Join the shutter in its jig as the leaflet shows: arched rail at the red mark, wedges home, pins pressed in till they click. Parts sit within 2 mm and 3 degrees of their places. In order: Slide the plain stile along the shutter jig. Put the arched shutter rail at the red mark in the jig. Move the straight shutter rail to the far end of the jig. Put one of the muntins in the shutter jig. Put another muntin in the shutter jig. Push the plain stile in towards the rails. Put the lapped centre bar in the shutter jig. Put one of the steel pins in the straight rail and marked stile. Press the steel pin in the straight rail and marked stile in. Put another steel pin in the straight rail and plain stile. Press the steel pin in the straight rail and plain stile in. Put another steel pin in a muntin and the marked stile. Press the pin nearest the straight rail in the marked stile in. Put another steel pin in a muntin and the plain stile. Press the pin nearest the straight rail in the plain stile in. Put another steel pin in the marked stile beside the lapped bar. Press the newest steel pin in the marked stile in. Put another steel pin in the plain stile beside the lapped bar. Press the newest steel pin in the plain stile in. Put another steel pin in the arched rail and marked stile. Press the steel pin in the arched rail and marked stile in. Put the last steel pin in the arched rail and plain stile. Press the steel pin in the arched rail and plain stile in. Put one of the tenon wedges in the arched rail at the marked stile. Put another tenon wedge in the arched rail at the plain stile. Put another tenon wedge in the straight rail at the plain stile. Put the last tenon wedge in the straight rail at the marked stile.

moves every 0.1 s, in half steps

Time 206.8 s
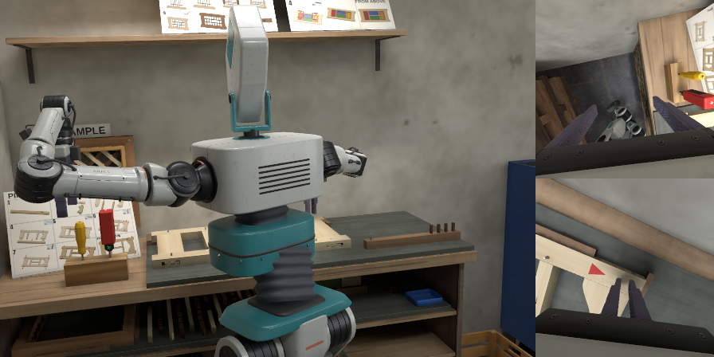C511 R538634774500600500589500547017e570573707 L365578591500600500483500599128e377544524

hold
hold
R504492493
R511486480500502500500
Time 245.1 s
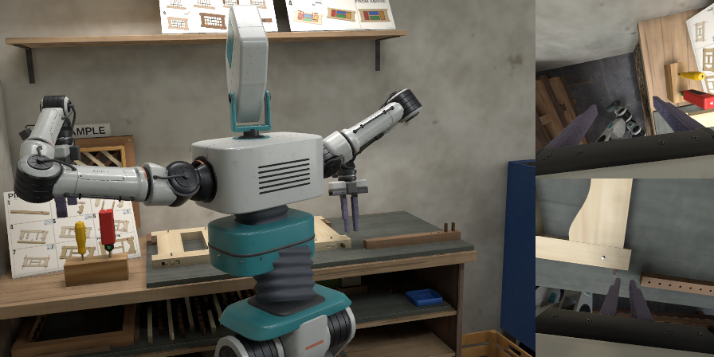C511 R570630696505598481598500522020e603521658 L365578591500600500483500599128e377544524

R616490523508500502500e509490445
R620498524508500502500e511502455
R620500524508500502500e510508467
R622500525508500500500e511514478
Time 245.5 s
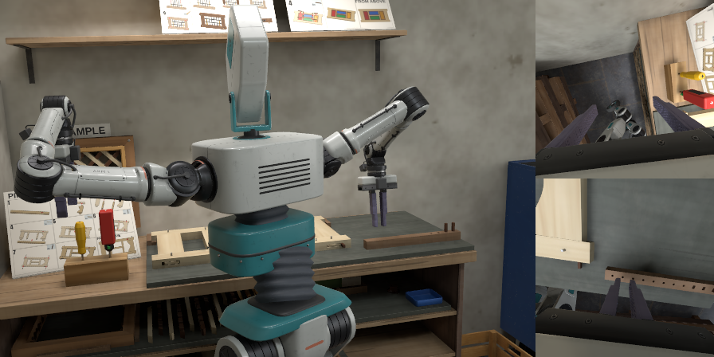C511 R596628701502599486598501522020e605520648 L365578591500600500483500598128e377544524

R622500525508500500500e511520486
R620500524508498500500e514526493
R619500526508498500500e514532501
R619500526508500500500e514536510
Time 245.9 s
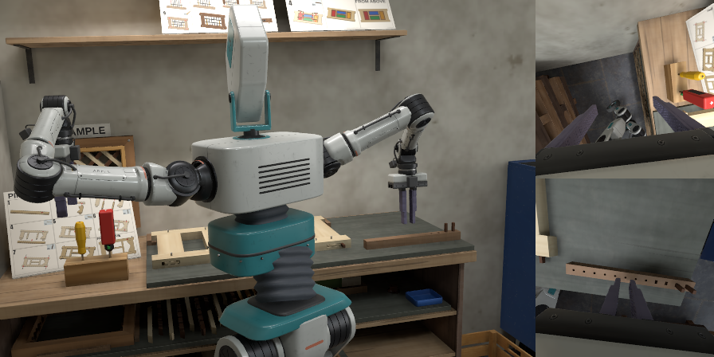C511 R622628706501600492598501522020e608526646 L365578591500600500483500599128e377544524

R616502523506500499500e514542518
R604502520506500499500
R590502521506500499500
R574502517505498497500
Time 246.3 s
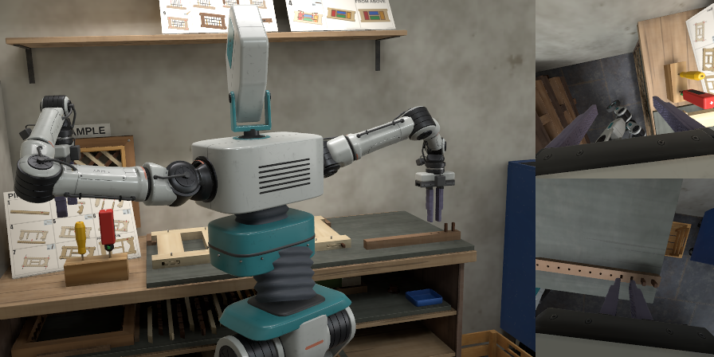C511 R646629711499600497598501522020e611536651 L365578591500600500483500599128e377544524

R556502513505498497500
R537502509
R521504505
R509502504
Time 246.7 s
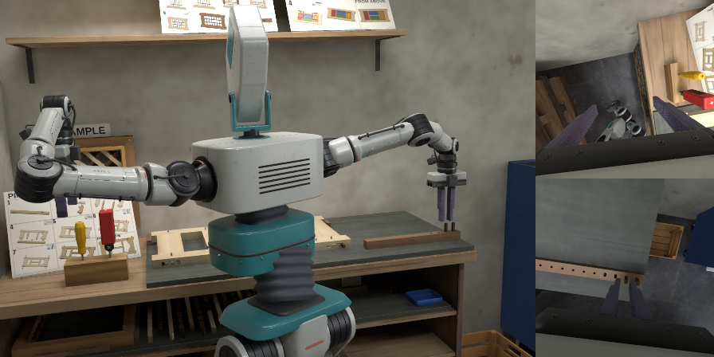C511 R655629713500600499597500523020e611540655 L365578591500600500483500598128e377544524

hold
R500500500
hold
hold
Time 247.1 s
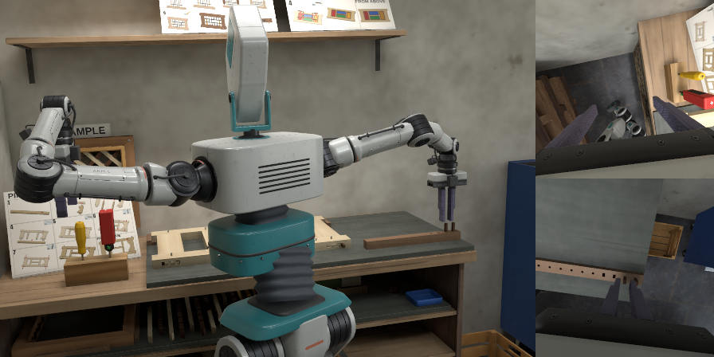C511 R655629713500600499597500523020e611540656 L365578591500600500483500598128e377544524

R500512500
R500524500502502500500
R500526502
R500520502
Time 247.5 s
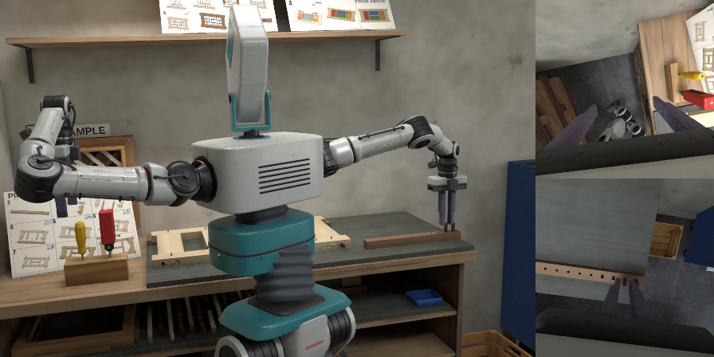C511 R655633713500600500598500522020e612542656 L365578591500600500483500599128e377544524

R498510500
hold
hold
R502500500500500500479
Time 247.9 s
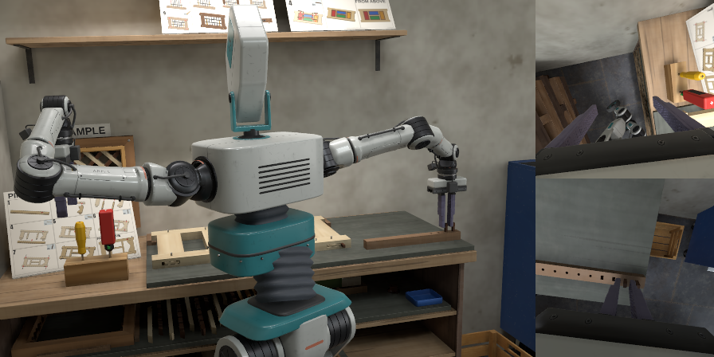C511 R655634713500600500598500522020e612542656 L365578591500600500483500599128e377544524

hold
hold
hold
hold
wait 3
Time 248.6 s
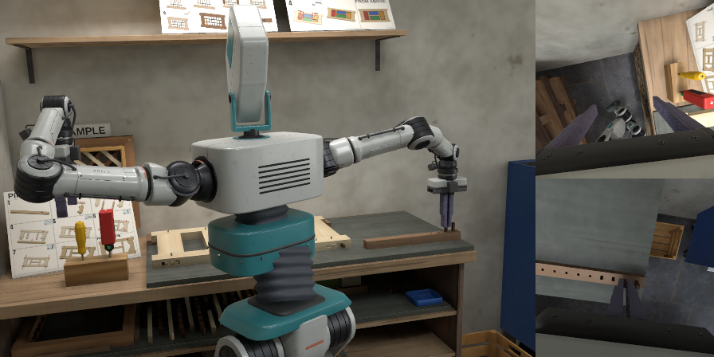C511 R655634713500600500598500522006e612543656 L365578591500600500483500599128e377544524

R500490500
R500476500
R500462500
R496454501
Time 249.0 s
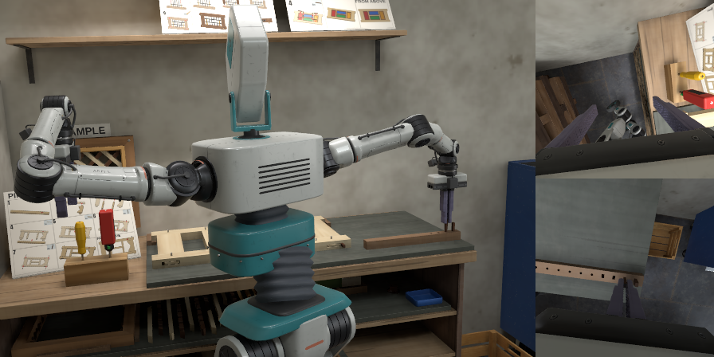C511 R655630713500600500598500522006e611540655 L365578591500600500483500598128e377544524

R489460504
R478476507500500502500
R460494513
R446508518e500492492
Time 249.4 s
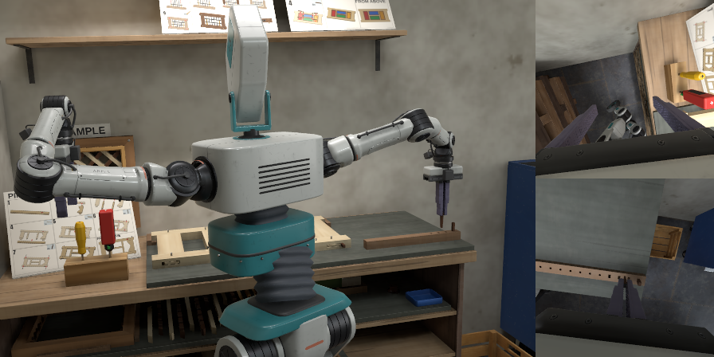C511 R650624715500600500598500522006e611536654 L365578591500600500483500599128e377544524

R454520514
R472528504
R492526482494498501500
R505522462488498499500
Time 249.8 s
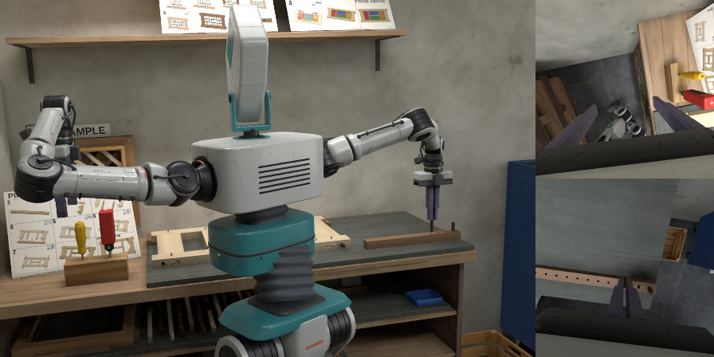C511 R643629715500600499597500522007e611536653 L365578591500600500483500599128e377544524

R512526447481500495500
R513532444475500494500
R511536453475500494500
R510536465475500494500
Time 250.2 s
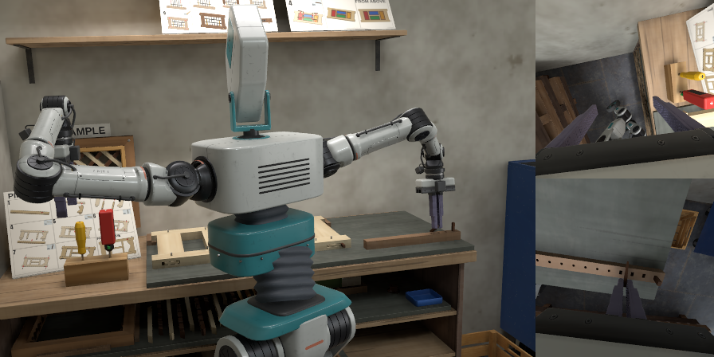C511 R645635705503599485597501522006e610536656 L364578591500600500483500598128e377544524

R507530477481500495500
R506522483486500497500
hold
R501506494
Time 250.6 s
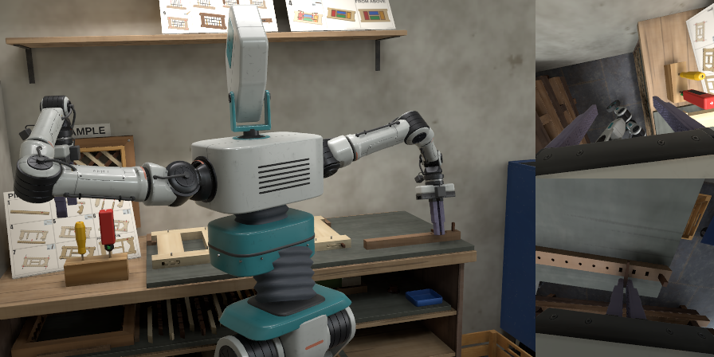C511 R646639702505597476597501522007e609539661 L364578591500600500483500599128e377544524

hold
hold
R501492496
R495480497
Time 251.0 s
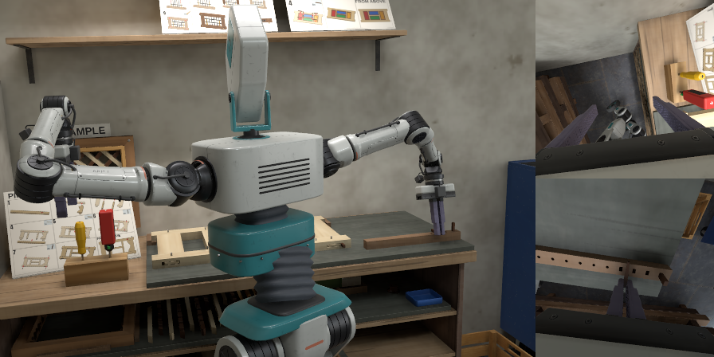C511 R646639702505597475597501522006e609539661 L365578591500600500483500599128e377544524

R467474500
R438474502
R409480503
R388490504e494470480
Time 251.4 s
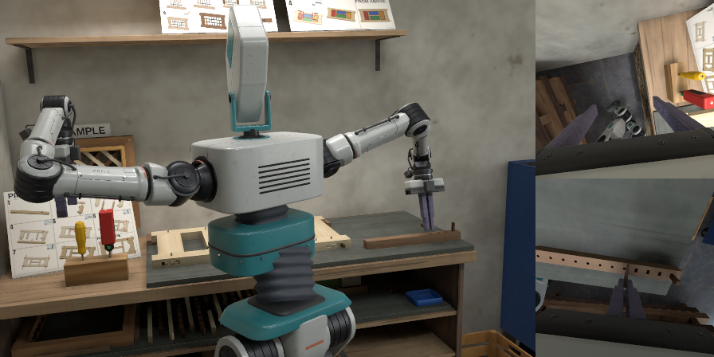C511 R633633702506597475597500522006e608531657 L365578591500600500483500599128e377544524

R378496504e495478486
R374500503e495486497
R374500503501502502500
R373500505
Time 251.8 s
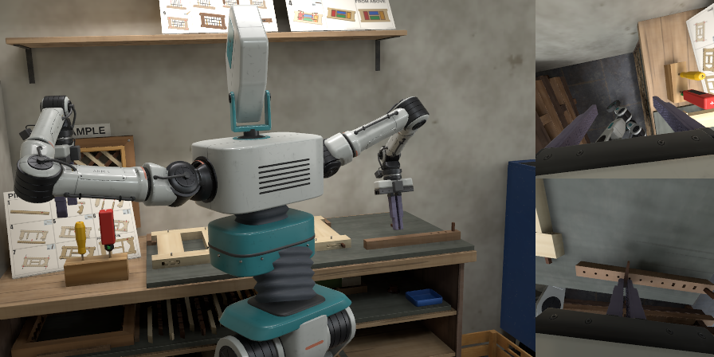C511 R606633703506597476597500522006e607527656 L365578591500600500483500598128e377544524

R373500505501500502500
R372502503
R372502501
R373502499e498534545
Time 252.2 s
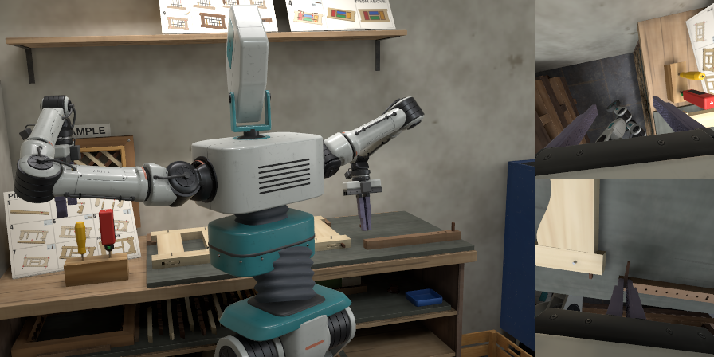C511 R578633704506597477597500523006e605528663 L365578591500600500483500599128e377544524

R373502497
R374500495501500502500
R375500489
R374502485
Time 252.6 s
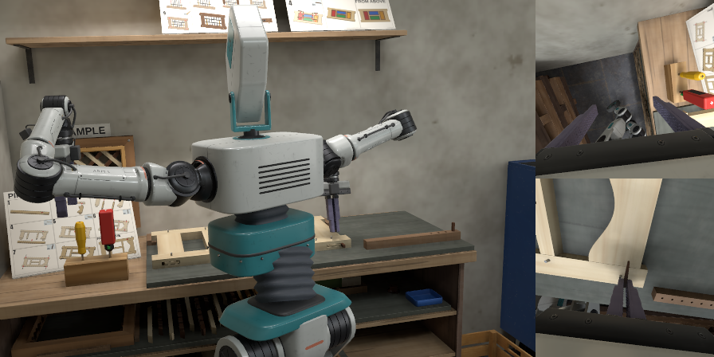C511 R550633702505597477597500523006e603540676 L365578591500600500483500599128e377544524

R375502481
R376502477502502500500
R376500475
R377500471
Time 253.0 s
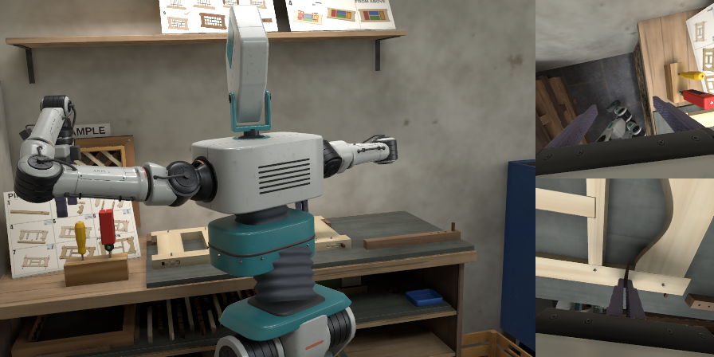C511 R523633697505597478598500522006e592564693 L365578591500600500483500599128e377544524

R378500467e395600564
R379502463e382580554
R378500459501500502500e378554547
R380500453e377524543
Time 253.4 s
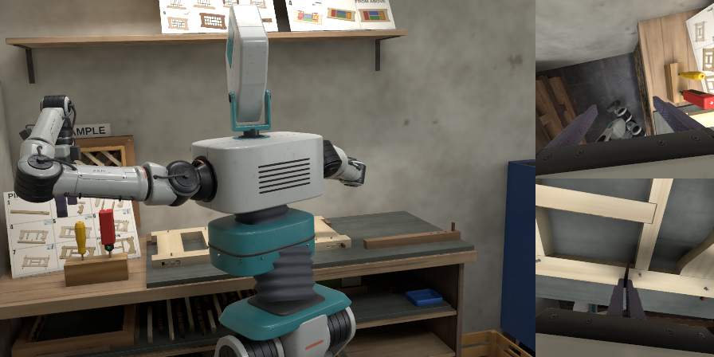C511 R496633689505597478598500522006e566582706 L365578591500600500483500599128e377544524

R382500452501500502500e374502536
R385500448e377496524
R385500446501500502500e376504510
R388500443e378492502
